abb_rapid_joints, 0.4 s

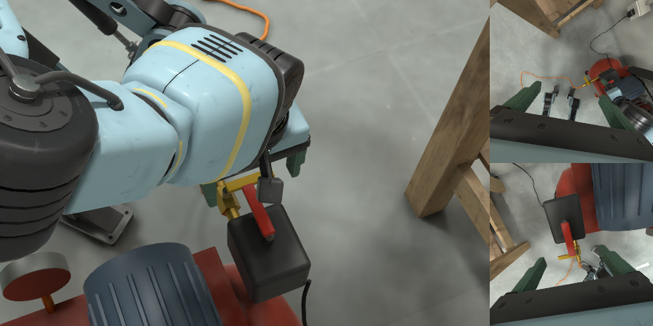R joints -38 137 46 124 -100 55 -56, 422 -218 641, 1 1 -100, -70 -71 -1, 99. L joints 141 12 -81 88 -77 102 -101, 499 1 920, 0 0 -100, 0 -100 0, 110. Torso joints 240. Camera 554 -600 1374, -18 47 -86, 92 39 2
T_ROB_R: MoveAbsJ [-37.6,137.1,45.6,124.2,-100.3,55.3,-55.5], vmax, fine, tool0;
T_ROB_R: g_MoveTo 99.2;
T_ROB_L: MoveAbsJ [140.7,11.5,-81.3,88.4,-76.7,101.5,-100.7], vmax, fine, tool0;
T_ROB_L: g_MoveTo 110.0;
Set_torso [240.3];

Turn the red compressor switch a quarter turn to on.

T_ROB_R: MoveAbsJ [-26.9,132.6,49.0,131.5,-90.0,62.5,-57.8], vmax, fine, tool0;
T_ROB_R: g_MoveTo 110.0;
